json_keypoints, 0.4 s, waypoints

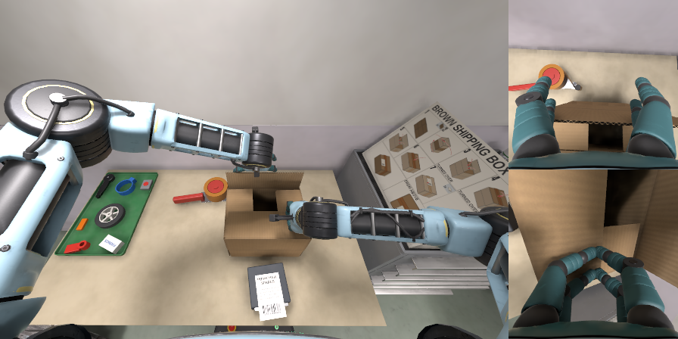R 404 -127 206, 48 2 -88, 88 3 48, 0, tips 18 -2 129, 19 8 132, -19 8 132, -19 -2 129. L 553 -3 282, 56 2 -83, 4 -100 0, 112, tips 19 66 131, 19 -66 131, -19 -67 131, -19 66 131. Base. Head 0 50. Camera 131 -1 754, 65 0 -76, 0 -100 0
{"right": {"points": [347.0, -130.1, 311.1, 395.5, -127.5, 200.9, 413.0, -127.0, 210.5], "thumb": [18.4, -1.7, 129.3], "index": [18.6, 8.3, 131.9], "middle": [-18.6, 7.9, 131.6], "ring": [-18.6, -2.2, 128.8]}, "left": {"points": [485.6, -6.1, 381.4, 555.2, -69.1, 281.8, 550.3, 62.5, 282.2], "thumb": [18.5, 65.9, 131.0], "index": [18.6, -65.7, 131.3], "middle": [-18.6, -66.7, 131.0], "ring": [-18.6, 66.3, 131.1]}, "base": [0.0, 0.0, 0.000], "head": [0.000, 0.865]}

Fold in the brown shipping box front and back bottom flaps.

{"right": {"points": [348.4, -129.8, 307.1, 395.8, -127.3, 196.5, 413.5, -126.8, 205.8], "thumb": [18.4, 9.2, 123.3], "index": [18.6, -15.8, 118.8], "middle": [-18.6, -16.2, 118.6], "ring": [-18.6, 14.8, 119.8]}, "left": {"points": [438.8, -7.5, 369.1, 495.2, -71.0, 261.8, 491.1, 60.6, 262.5], "index": [18.6, -65.0, 131.6], "middle": [-18.6, -66.2, 131.2], "ring": [-18.6, 66.4, 130.3]}, "base": [-0.1, -0.1, 0.000]}
